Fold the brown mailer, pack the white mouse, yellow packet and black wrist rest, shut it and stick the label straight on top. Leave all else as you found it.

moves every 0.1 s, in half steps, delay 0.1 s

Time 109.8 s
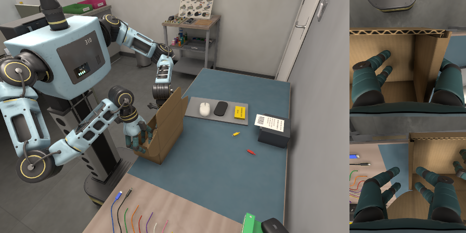C543 R462643365514598489547504588030t519477631i519523631m481523631r481477631e396614327 L484663409503600506547494588066t518541631i519459631m481458631r481541631e479604482

R487512485506502532500e520478491 L509466520490500489500m500500501
R491518492e510484492 L511444526482500485500m500501500
R493518498e504488494 L511436526479500486500i500500499
R496512501e503492495 L506452519484500489500i500499499
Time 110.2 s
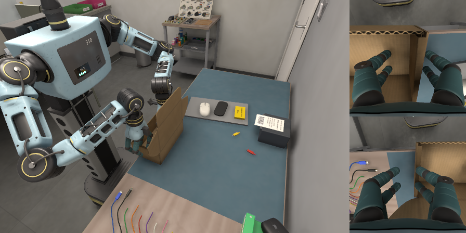C543 R460644362497600492546508588030t519477631i519523631m481523631r481477631e401610325 L485659411508600501547496588065t518541631i519460632m481458631r481541631e480602487

L503474510
Rm500501500
hold
hold
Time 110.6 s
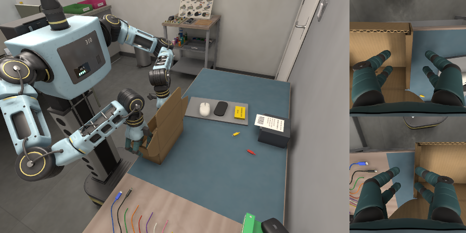C543 R460645362497600493547508588029t519477631i519522631m481522631r481477631e401609324 L487653413513599493547500588066t518541631i519459631m481459631r481541631e480600493

R497512499i500502501m500502501 Lt500495500i500505500m500505500r500494500
R497514499e501494496
R497518499m500503501e502490493 Lt500495500i500505500m500505500
R497522499e501488491 Lt500495500i500505500m500505500r500495500
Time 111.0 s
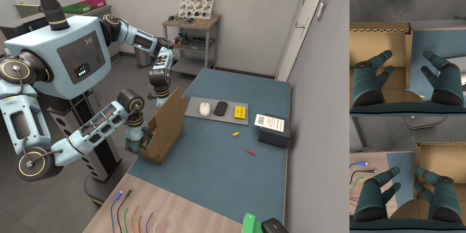C543 R460645363497600493547507588028t519477631i519522630m481521630r481477631e401608324 L486653413513599493547500588058t518537631i519463631m481462631r481537631e480600493

R497524499i500503502m500504501e502490493 Lt500495500i500505500m500505500r500495500
R497526499i500504502e500490494 Lt500495500i500505500m500505500r500495500
Rm500506502 Lt500495500i500505500m500505500r500495500
Ri500506503 Lt500495500i500505500m500505500r500495500
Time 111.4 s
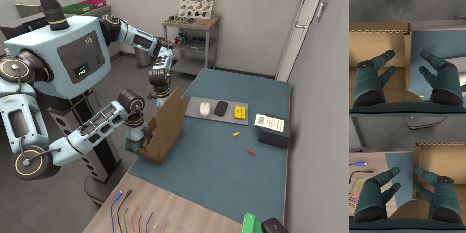C543 R460645363497600494547507588026t519477631i519520629m481520629r481477631e401606322 L486653413513599493547500588047t518532631i519468631m481467631r481532631e480600493

R494516496i500507504m500508503 Lt500495500i500505500m500505500r500495500
R494510496i500508504m500509503e505492496 Lt500495500i500505500m500505500r500495500
R494508496i500509504m500509504 Lt500495500i500505500m500505500r500495500
Rm500509503 Lt500495500i500505500m500505500r500495500
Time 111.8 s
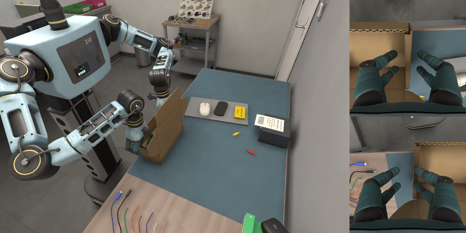C543 R460645363497600494547507588028t519477631i519521630m481521630r481477631e401605321 L487653413513599493547500588036t518526631i519473631m481473631r481527631e480600493

Ri500508503 Lt500495500i500505500m500505500r500495500
R498512501m500508502 Lt500495500i500505500m500505500r500496500
Lt500495500i500505500m500505500r500496500
Lt500495500i500505500m500505500r500496500
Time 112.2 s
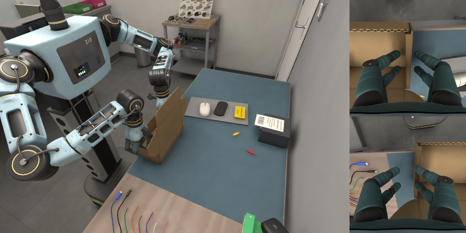C543 R460645362497600493547507588030t519477631i519523631m481523632r481477631e401604320 L486653413513599494547500588024t518519631i519479631m481478631r481521631e480600493

Lt500495500i500505500m500505500r500496500
Lt500495500i500505500m500505500r500496500
Rm500507501 L501502502t500495500i500505500m500505500r500496500
Lt500495500i500505500m500505500r500496500
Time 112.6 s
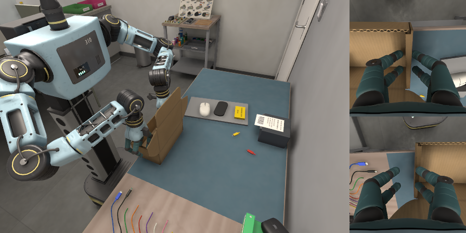C543 R460645362497600493547507588030t519477631i519523632m481523632r481477631e402604321 L486653413513599494547500588013t518513631i519484631m481484631r481517631e480600493

Lt500499500i500505500m500505500r500496500
Rm500506501 Li500505500m500505500r500496501
L499500498i500501500m500505500r500496501
Lm500500499r500495500
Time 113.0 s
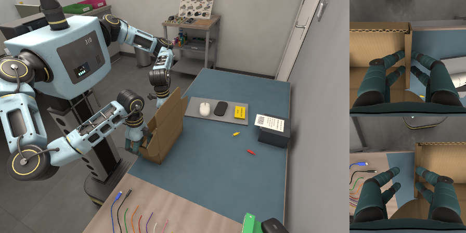C543 R460645362497600493547507588030t519477631i519523632m481524631r481477631e402604321 L486653413513599493547500588008t518512632i519488632m481488632r481513631e480600493

Lt500494498i500508497m500507497r500493497
R498494501i500506501m500505501e508490498 Lt500486493i500520490m500519490r500481490
R498462501e517466488 L500502500t500479489i500531482m500530482r500471482
R501430496497504499500i500505501e522442478 L511500496t500479488i500532480m500531480r500470480
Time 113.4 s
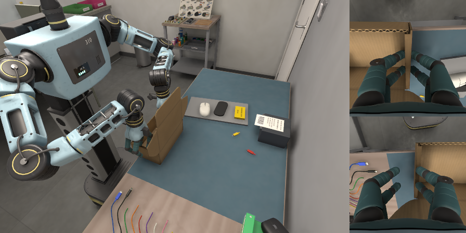C543 R460644362496600493547508588032t519477631i519525632m481526632r481477631e402603320 L487653413513599494547500588004t518510631i519490631m481490631r481510631e480600493

R504408488501512496500i500499499m500498499e517426469 L529500493
R510414484502522493500i500496499m500495499e512428471 L553500487t500480489i500531480r500471481
R523432486505532490500i500495499e510440480 L572500483
R532450489506540487500e511456488 L589500477
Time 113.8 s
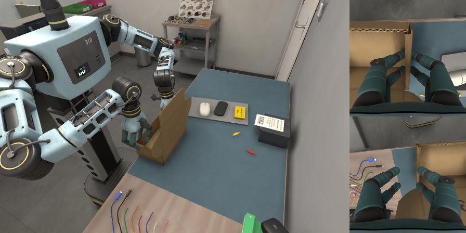C543 R461631360499600494554506584033t519477631i519526632m481525632r481477631e405593316 L492653412512599494547500588003t518510630i519490631m481490630r481510630e481600492

R540460493508542485500 L597500474
R540464495506544485500 L601500473
R541464497506544485500 L599500474
R539464498505544484500 L589500477
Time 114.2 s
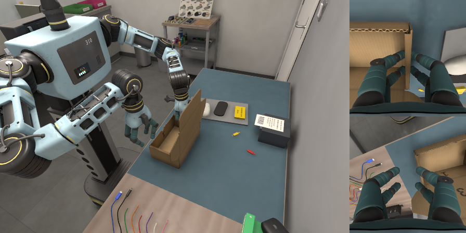C543 R468624359505600497573498569030t519477631i519523631m481524631r481477631e406587315 L508653407512599494547500588003t518510630i519491631m481490630r481510630e482598486

R539464498507544483500 L580500480
R533472498506536485500 L559500487
L534500493
hold
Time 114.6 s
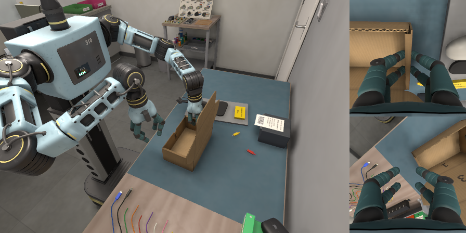C543 R474618358513599498586490550030t519477631i519523631m481524631r481477631e408586316 L521653404512599494547500588003t518510630i519491631m481490630r481510630e483595478

R501496502
hold
R499498503500500500500
hold
R498500501
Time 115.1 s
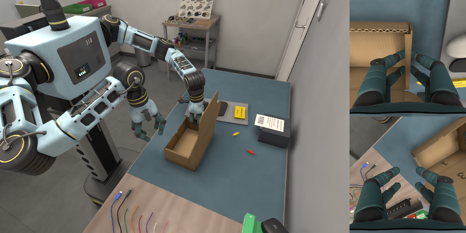C543 R475618358514599498587489548030t519477631i519523631m481524631r481477631e409586316 L522653404512599494547500588003t518510630i519491631m481490630r481510630e483595477

hold
R496500499
hold
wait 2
R513488500503514495500 L498498501t500485493i500524486m500524487r500477487
